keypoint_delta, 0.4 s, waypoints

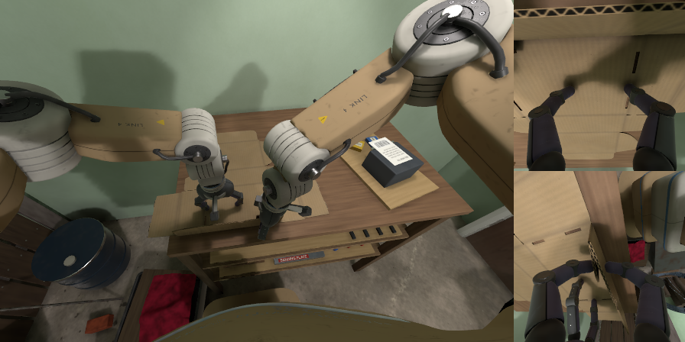R 18 503 239, -14 98 16, -22 13 -97, 12, tips 0 -14 129, 0 15 129. L -106 523 296, -1 99 14, -99 1 -14, 76, tips 0 46 146, 0 -46 146. Base. Head -9 50. Camera 541, 0 77 64, 100 0 0

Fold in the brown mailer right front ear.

R501497499500500495502499504t500500500i500499501 L501511499494500499503501500t500497500i500494502 B500500500 E501500
